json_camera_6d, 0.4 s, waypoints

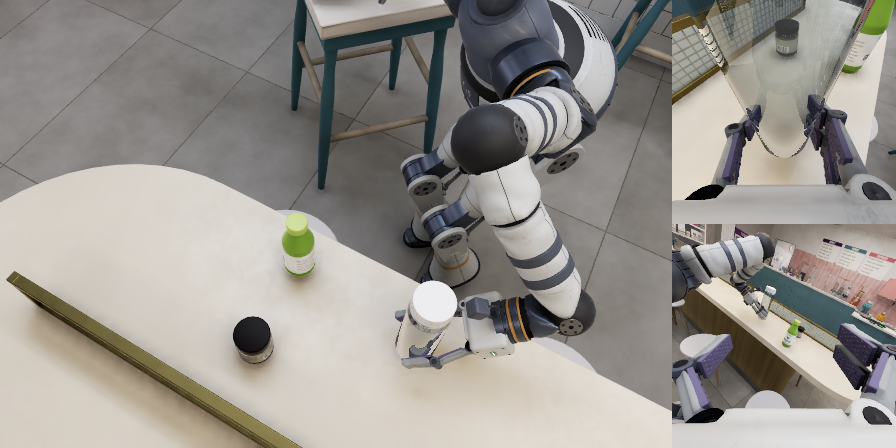R 24 -406 966, 5 90 -44, -92 -13 -37, 120. L 118 178 858, -87 26 42, -1 -86 50, 58. Camera 892, 2 -50 -87
{"right": {"position": [0.024, -0.406, 0.966], "rotation": [0.389, -0.422, -0.819, -0.920, -0.127, -0.372], "gripper": 0.120}, "left": {"position": [0.118, 0.178, 0.858], "rotation": [-0.492, -0.433, -0.755, -0.014, -0.864, 0.504], "gripper": 0.058}}

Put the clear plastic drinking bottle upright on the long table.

{"right": {"position": [0.024, -0.407, 0.966], "rotation": [0.389, -0.422, -0.819, -0.920, -0.128, -0.372], "gripper": 0.120}, "left": {"position": [-0.012, 0.120, 0.829], "rotation": [-0.473, -0.539, -0.697, 0.227, -0.839, 0.495], "gripper": 0.046}}
